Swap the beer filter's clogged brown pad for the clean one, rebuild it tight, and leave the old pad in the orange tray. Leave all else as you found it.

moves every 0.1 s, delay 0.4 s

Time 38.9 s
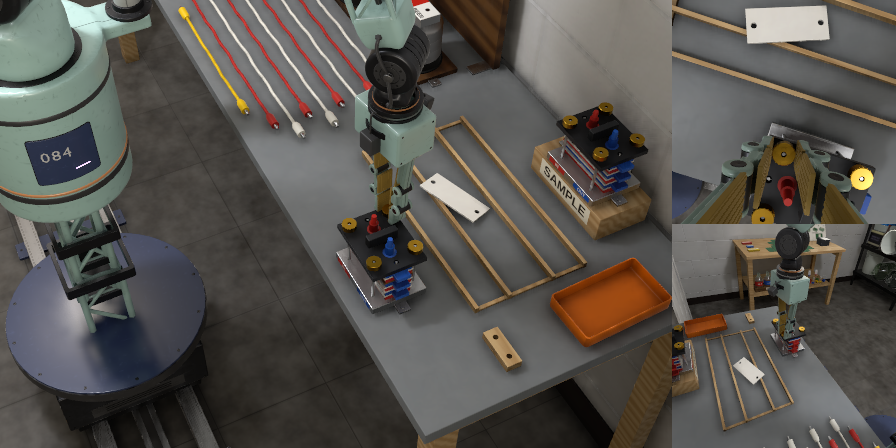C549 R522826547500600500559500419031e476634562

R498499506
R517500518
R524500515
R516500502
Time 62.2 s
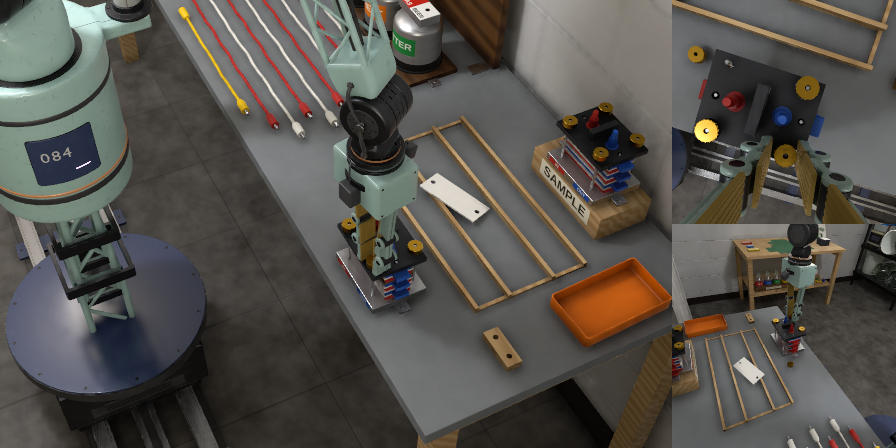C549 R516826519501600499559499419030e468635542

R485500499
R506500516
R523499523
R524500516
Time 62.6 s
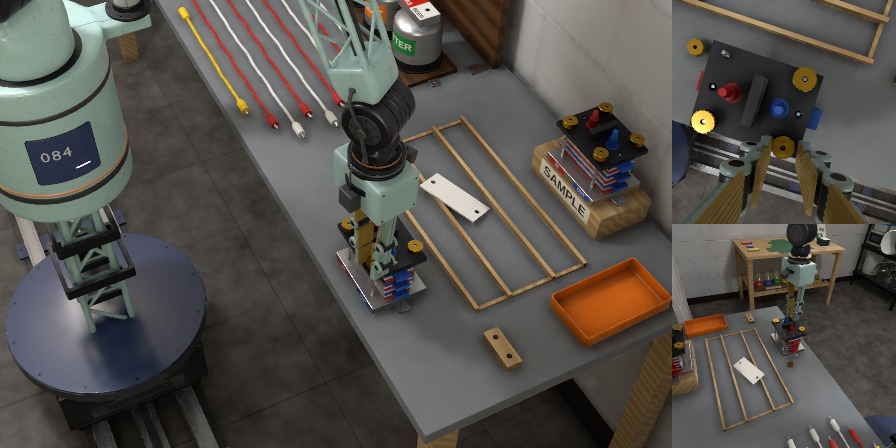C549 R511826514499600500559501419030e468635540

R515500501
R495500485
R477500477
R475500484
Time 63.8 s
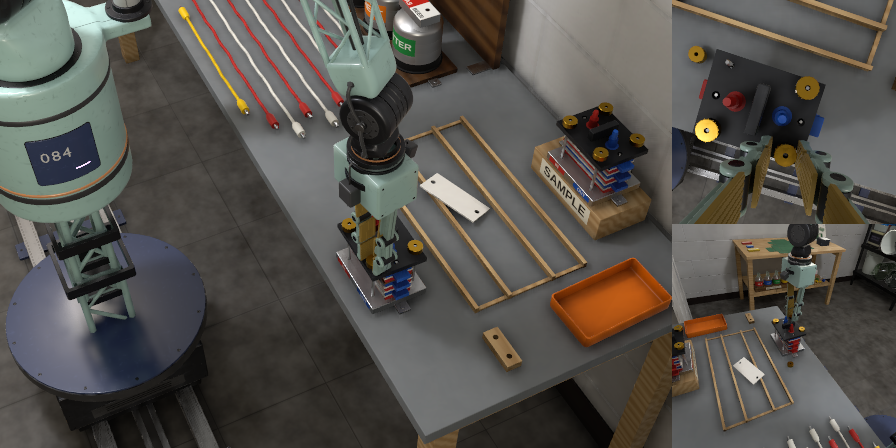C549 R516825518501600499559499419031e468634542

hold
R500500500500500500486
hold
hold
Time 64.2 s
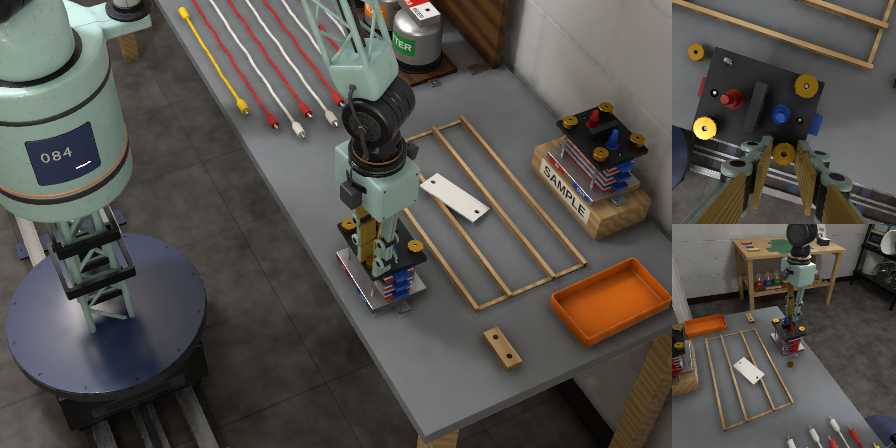C549 R514826517500600500559500419029e468635542

hold
hold
hold
hold
R500498500
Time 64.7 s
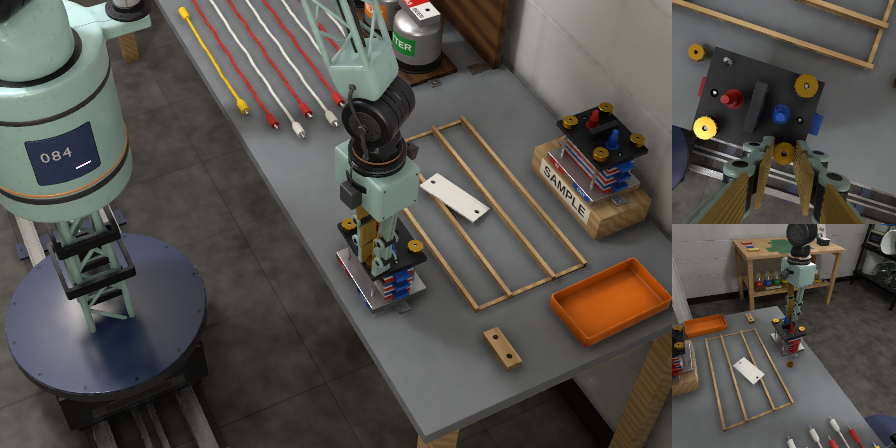C549 R514825516500600500559500419025e468635542

R500496500500499500500
R500496500500486500500
R500496500500470500500
R500496500500465500500
R500499500500478500500
hold
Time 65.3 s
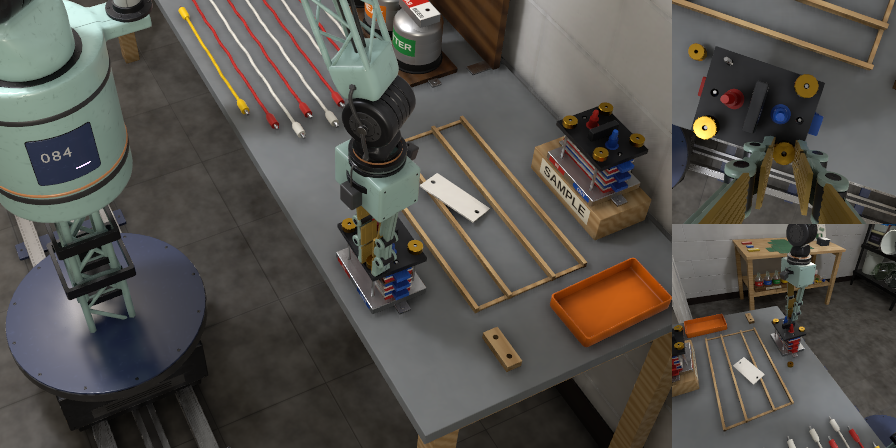C549 R514825516500600500561500421024e468635542

R500500500500499500500
hold
hold
R500492500500502500500
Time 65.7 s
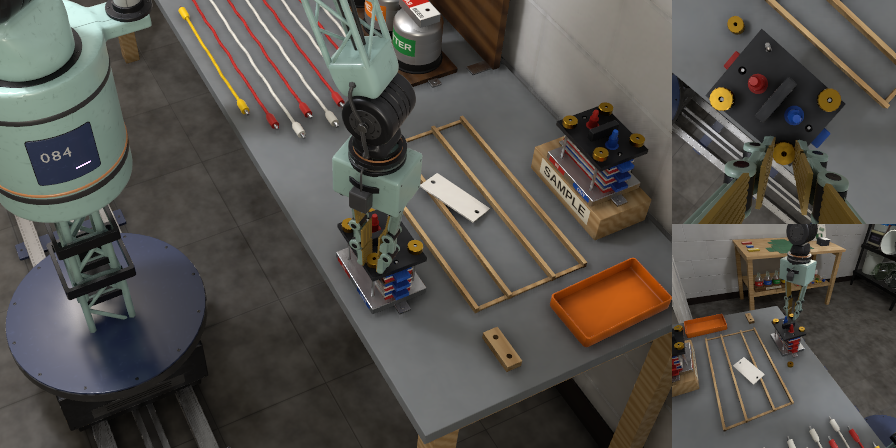C549 R514824516500600500586500449024e467634542

R500483500500505500500
R503472496500514500500
R507468491500525500500
R513472482501531501500
R518484474500532501500
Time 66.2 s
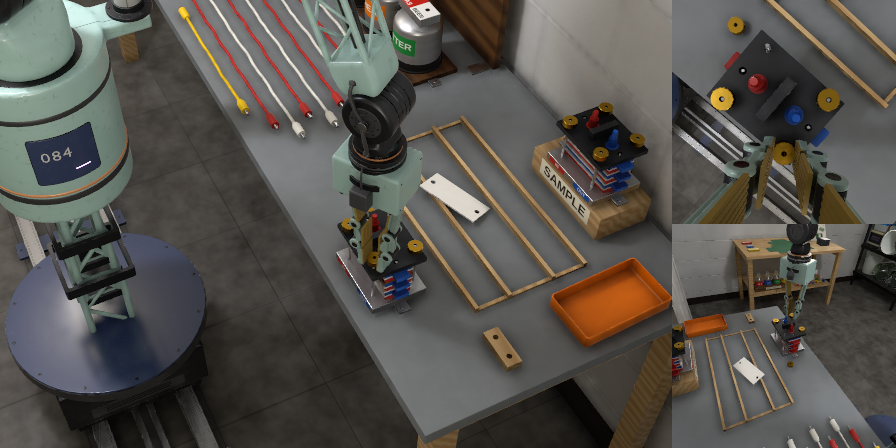C549 R514822516500600500585500448024e467634542

R525501466500531500500
R528513461500530500500
R529521459499530499500
R528526462498530499500
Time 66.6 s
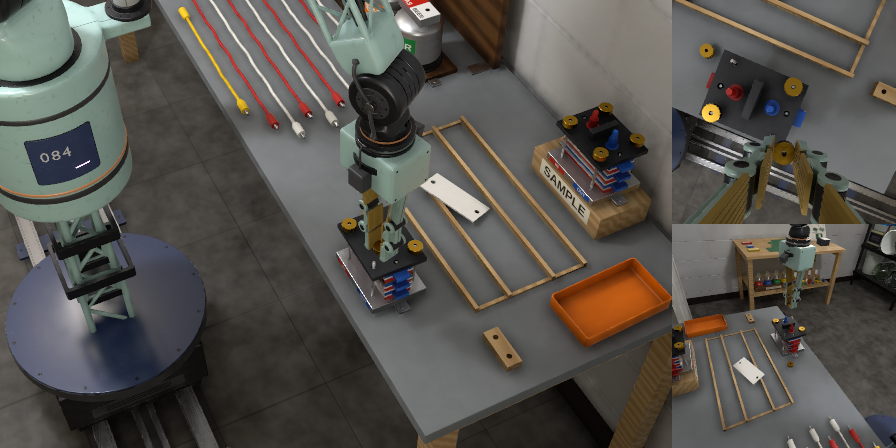C549 R518810511500600500561500421024e461627544

R524533466497531498500
R520541471498532498500
R515548479498532498500
R510550487498531498500
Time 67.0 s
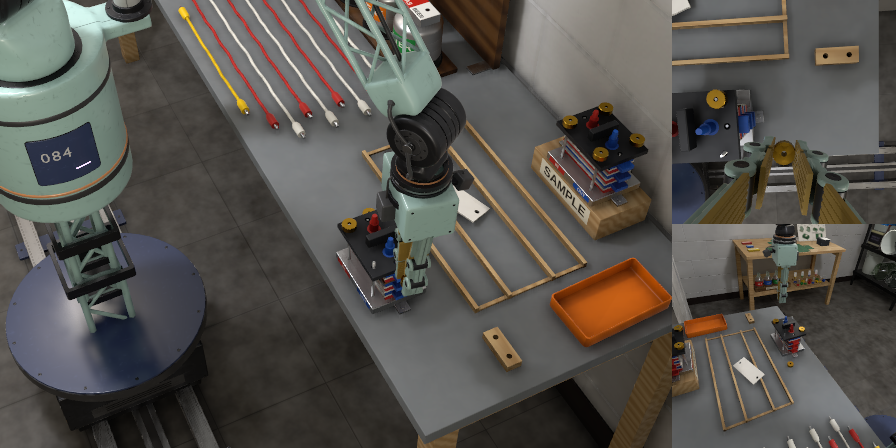C549 R529816495498600502520502402024e466638535

R505550494497528498500
R502545498498523498500
R500533500499515498500
R499520500499508499500
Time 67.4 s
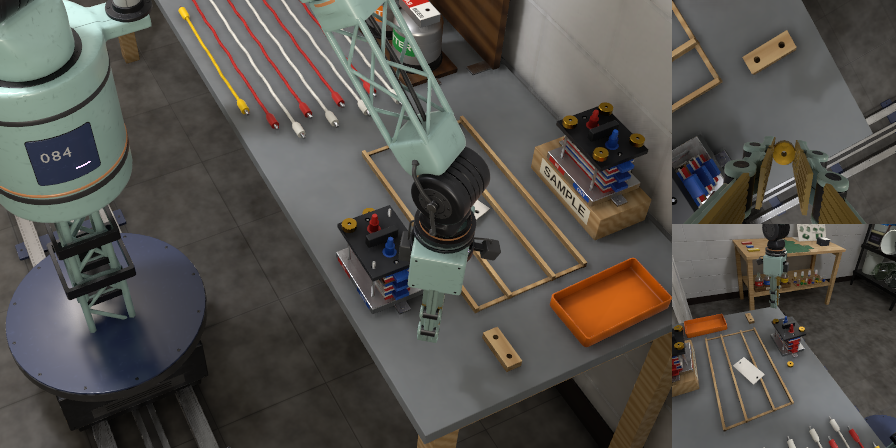C549 R537833484498600502474501404024e475655525

R499509501
hold
hold
hold
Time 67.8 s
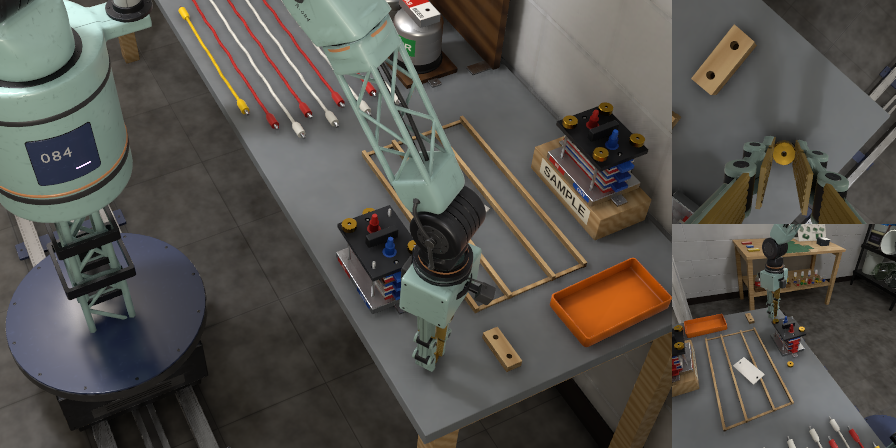C549 R538850483500600501447500415024e480669521

R500500500500500500511
hold
hold
hold
hold
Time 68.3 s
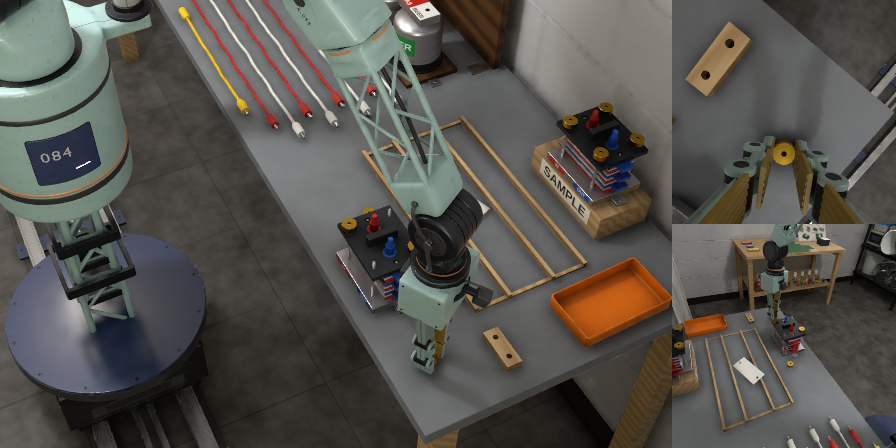C549 R538851483500600500446500416024e481670521

hold
R500498500
R500491500
R500481500500501500500
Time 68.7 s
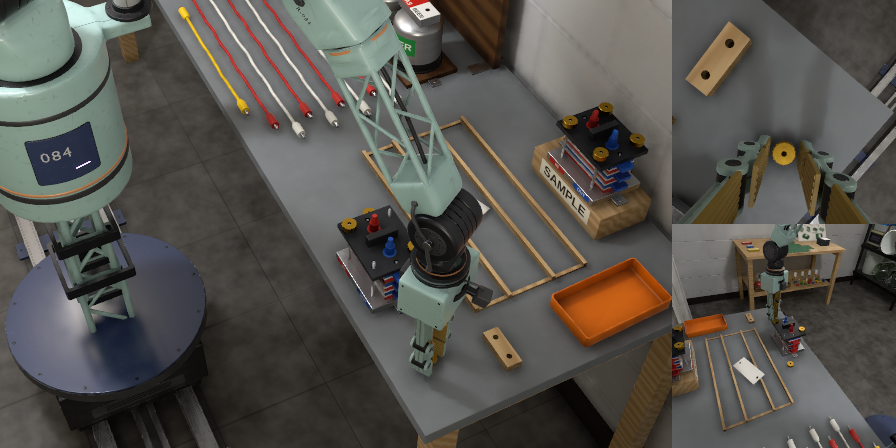C549 R538851483500600500446500416035e481670521

R500465500500509500500
R500452500500517500500
R500444500501521500500
R500443500501523501500
R500444501501524501500
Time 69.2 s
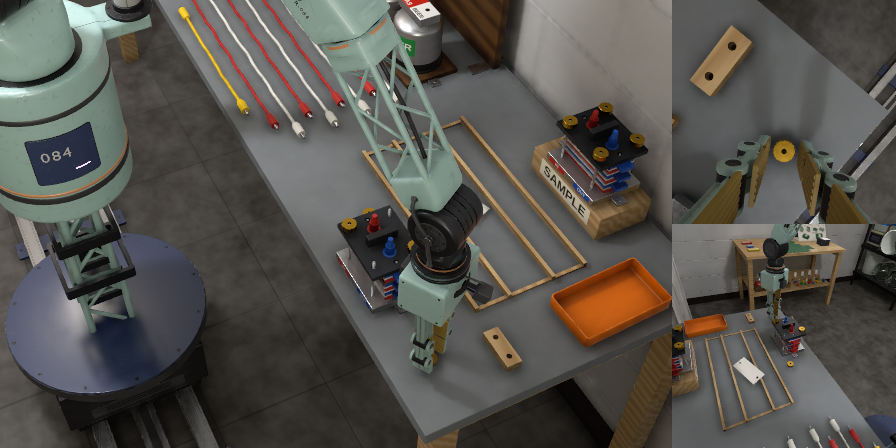C549 R538847483500600500445500416035e480667522

R499443504501524501500
R498447513501526501500
R497453524501528501500
R496466538501528501500
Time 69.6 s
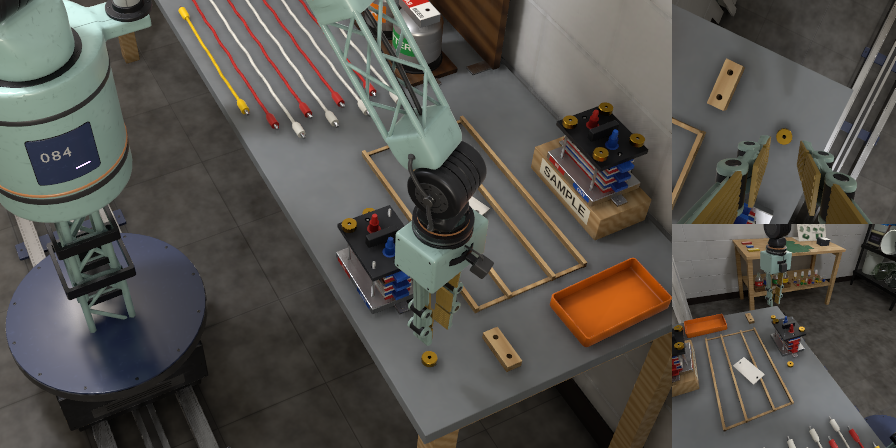C549 R538825483501600499424501435035e472651526

R494478548501528502500
R493490555501526502500
R493498557501524501500
R493507553501523501500
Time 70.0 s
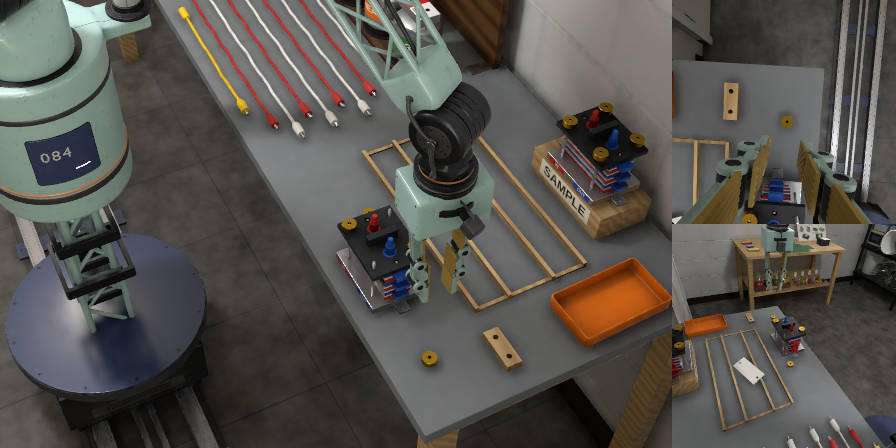C549 R537803489501600499405501468035e464636534

R494515546502523501500
R496530533502524501500
R497542520502524501500
R499552508502522500500
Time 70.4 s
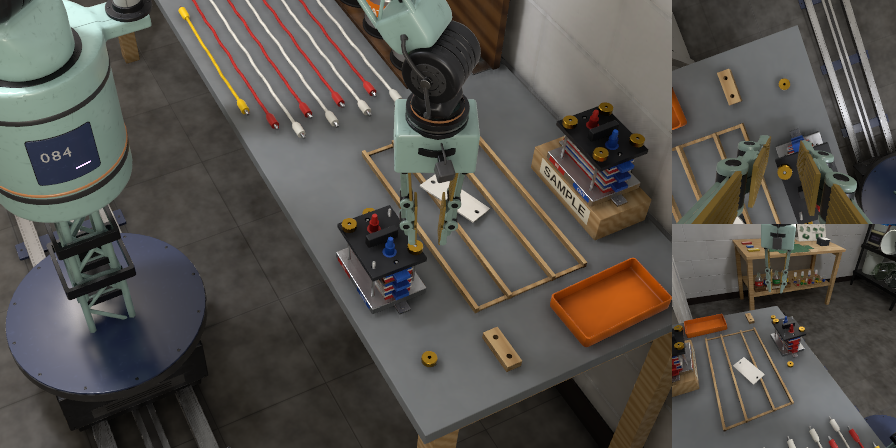C549 R534797510501600499400501507035e462626548

R500552502501520500500
R500541500501512499500
R500528500
R499512500500500499500
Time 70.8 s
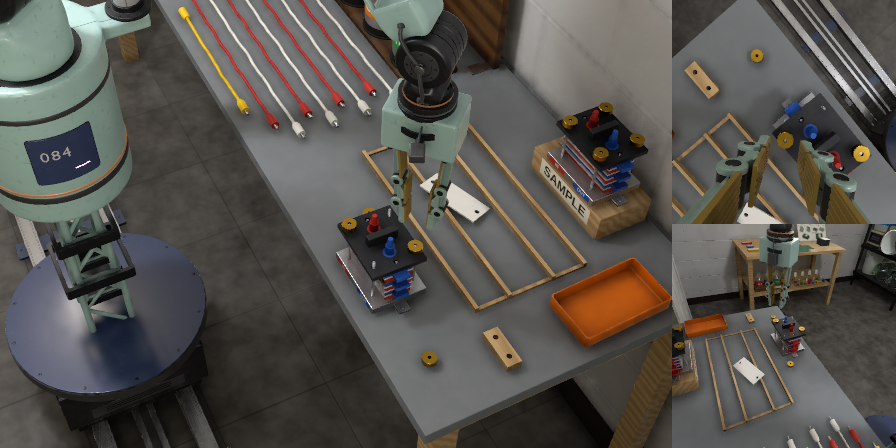C549 R533808525500600499409500541035e468629554

hold
hold
hold
R500500500500500500480
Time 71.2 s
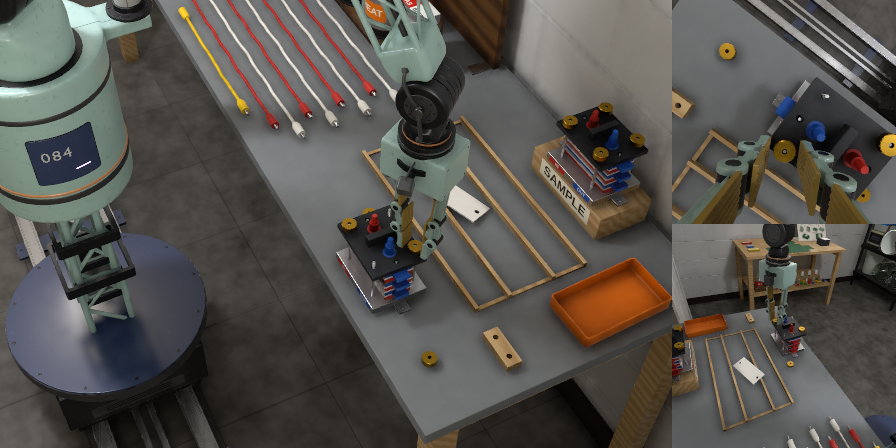C549 R533826525499600500418499557035e477640550

hold
hold
hold
hold
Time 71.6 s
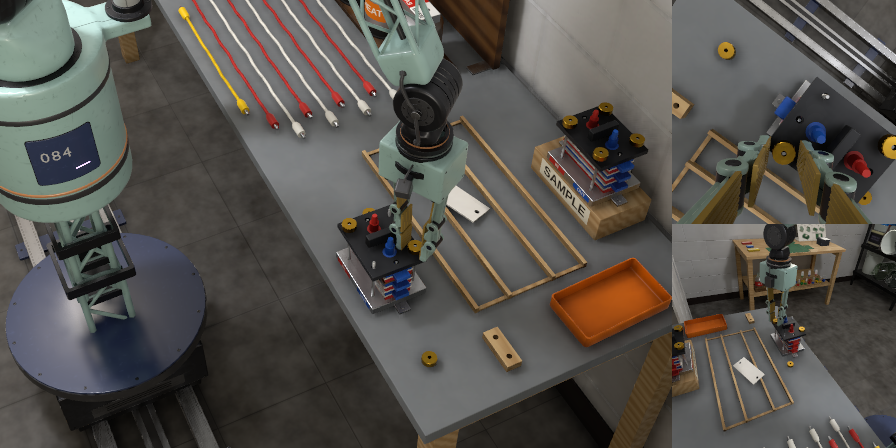C549 R533826526500600500418500557035e477641550

hold
R500500500500497500500
R500500500500483500500
R500500500500467500500
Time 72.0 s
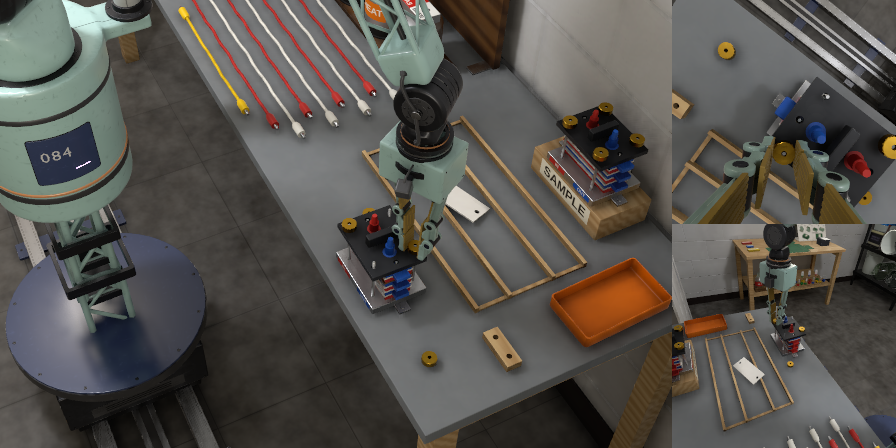C549 R533826526500600500418500557025e477641550

R500500500500459500500
R500500500500458500500
R500500500500459500500
R500500500500459500500
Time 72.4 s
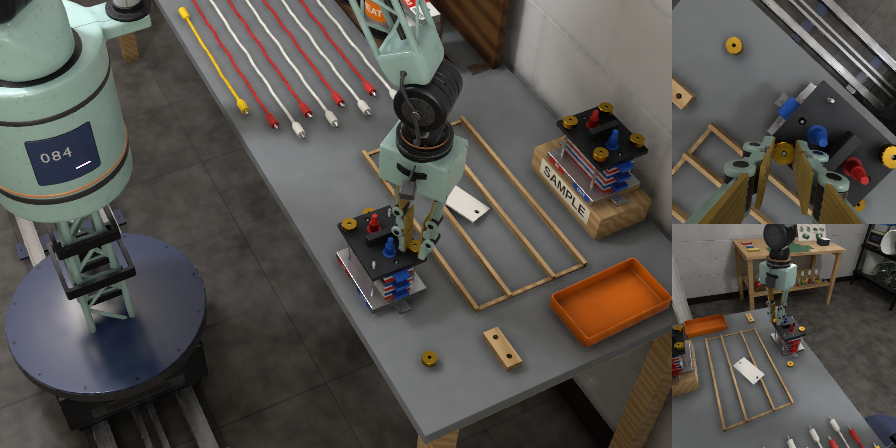C549 R533826526500600500410500544024e477641550

R500500500500459500500
R500500500500459500500
R500500500500459500500
R500500500500459500500
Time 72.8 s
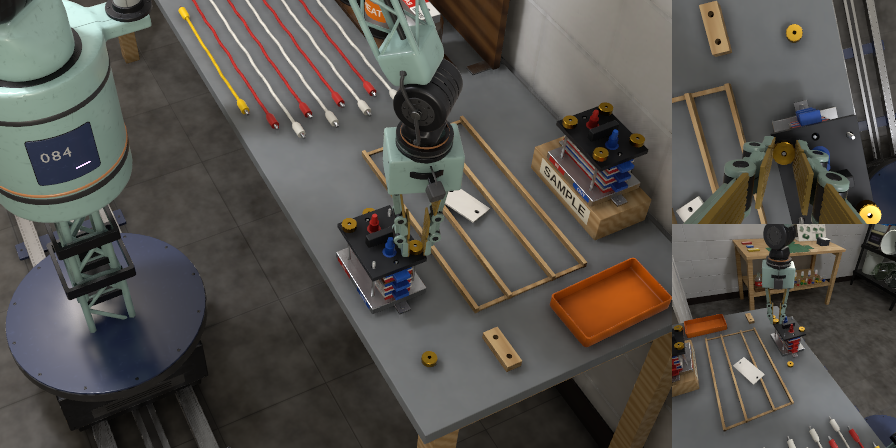C549 R533826526500600500401500484024e477641550

R500500500500459500500
R500500500500459500500
R500500500500459500500
R500500500500459500500
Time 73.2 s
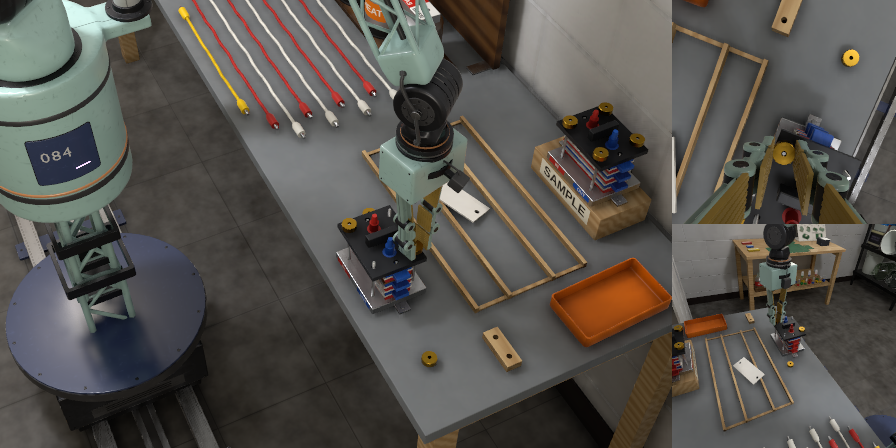C549 R532826526500600500428500431024e477641550

R500500500500459500500
R500500500500460500500
R500500500500473500500
R500500500500489500500
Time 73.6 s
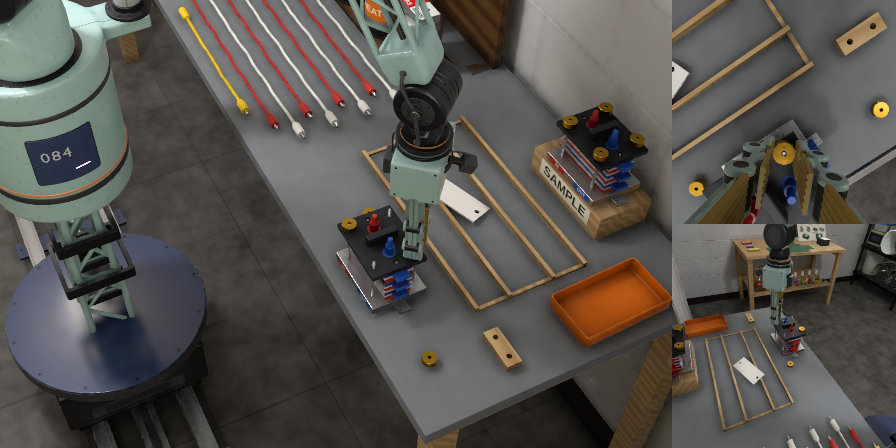C549 R532826526500600500481500402024e477640550

hold
hold
R500500500500500500510
R500500500500500500504
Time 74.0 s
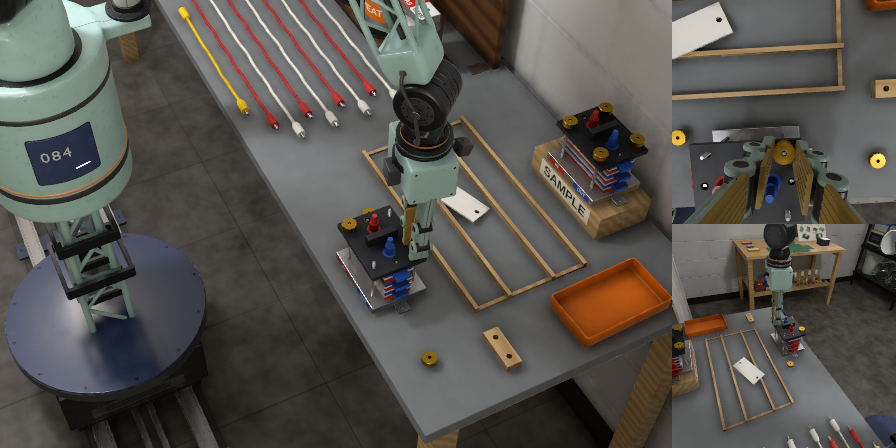C549 R532826525500600500527500404024e477640550

hold
hold
hold
hold
R497500500
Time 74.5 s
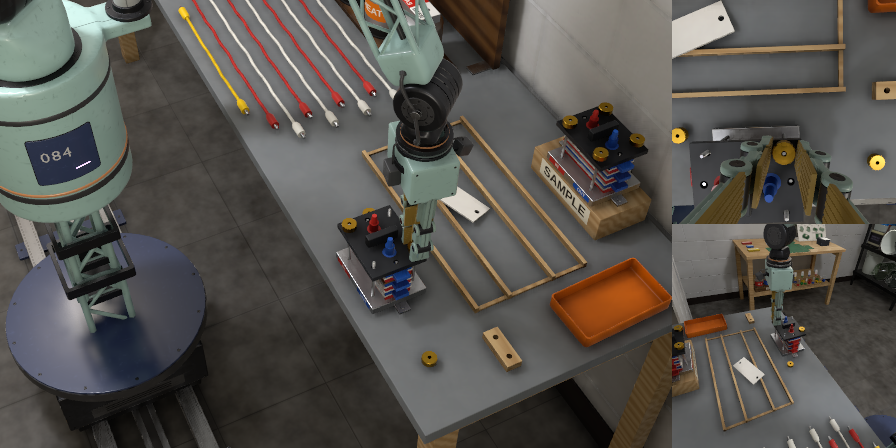C549 R532826525500600500527500404033e477640550

R489500501
R491500504
R512499509
R527500510
R523500501
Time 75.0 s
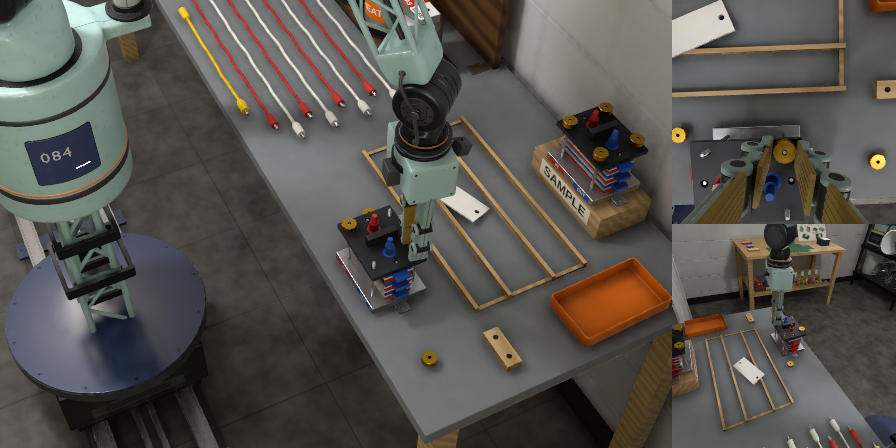C549 R532826526500600500527500404029e477640550

R503500491
R480500486
R469500490
R476500498
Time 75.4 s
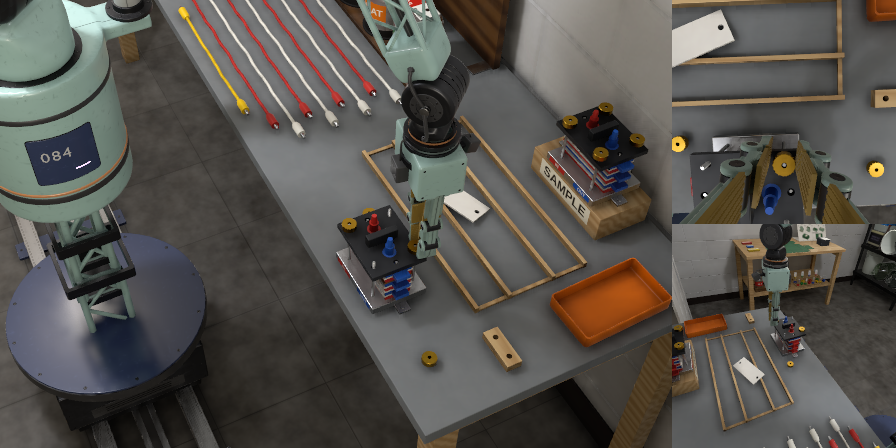C549 R537826527500600499527500404029e478641551

R496500508
R521500514
R532499510
R524499502
